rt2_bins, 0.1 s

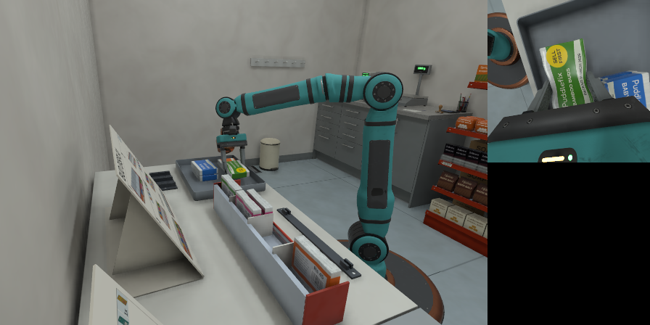R 397 -436 61, 13 31 -94, 92 -39 0, 64. Base. Camera 1144 365 455, -67 -67 -33, -72 70 3

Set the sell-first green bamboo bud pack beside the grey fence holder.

0 128 129 131 125 129 129 108 128 128 128
